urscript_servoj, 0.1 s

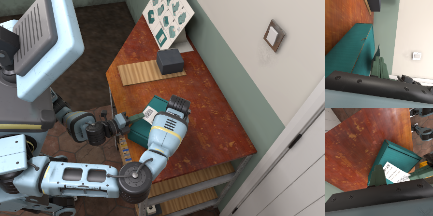R joints 113 27 -88 78 94 -81 -27, 588 -111 141, 2 20 -98, -98 20 3, 0. L joints 38 -6 -56 103 -69 -78 -38, 499 -4 120, 96 25 -10, 14 -16 98, 0. Torso joints 422. Base. Camera 286 -687 1120, 25 56 -79, 94 -32 8
servoj([1.9648, 0.4689, -1.5351, 1.3676, 1.6473, -1.4079, -0.4742]) # right
rq_move(255) # right
servoj([0.6607, -0.0992, -0.9843, 1.8029, -1.2128, -1.3667, -0.6591]) # left
rq_move(255) # left
set_torso([0.422])
set_base([0.000, 0.000, 0.0000])

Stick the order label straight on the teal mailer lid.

servoj([1.9498, 0.3812, -1.5386, 1.3368, 1.6231, -1.3913, -0.4166]) # right
servoj([0.6514, -0.0889, -0.9874, 1.7710, -1.2179, -1.3570, -0.6264]) # left
